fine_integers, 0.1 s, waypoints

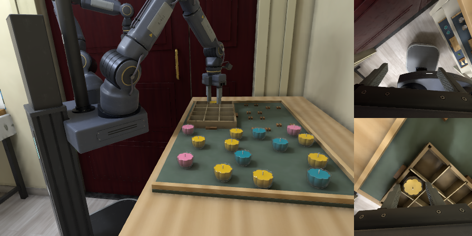R 484 -245 900, 0 0 -100, -9 -100 0, 55. L 308 163 1097, 0 0 -100, 0 -100 0, 110. Base. Camera -286 -938 1166, 59 74 -32, 77 -63 -5
48416,-24476,90001,31356,-1393,33,5512,30760,16293,109653,-31407,1,30,11000,0,0,0

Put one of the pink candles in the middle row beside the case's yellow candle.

48425,-24446,91020,31364,-1623,-57,5512,30761,16224,109665,-31408,1,14,11000,-1,7,3
